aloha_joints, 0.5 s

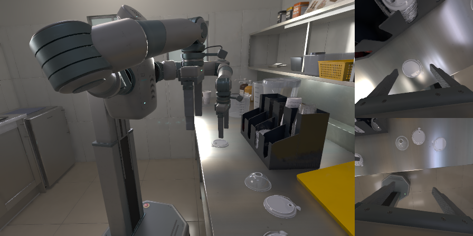R joints 112 63 -89 132 -69 98 -110, 424 -307 303, 0 0 -100, 0 -100 0, 128. L joints 90 32 -102 121 -97 85 79, 495 129 94, 1 9 -100, -18 -98 -9, 110. Torso joints 756. Base. Camera 543 -890 494, -28 91 -30, 96 27 -6
[1.573, 0.556, -1.776, 2.108, -1.695, 1.481, 1.384, 0.86, 1.950, 1.103, -1.560, 2.296, -1.210, 1.713, -1.921, 1.00, 0.756, 0.000, 0.000, 0.000]

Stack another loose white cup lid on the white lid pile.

[1.525, 0.611, -1.789, 2.159, -1.739, 1.475, 1.616, 0.86, 1.950, 1.103, -1.561, 2.296, -1.211, 1.713, -1.921, 1.00, 0.756, 0.000, 0.000, -0.001]
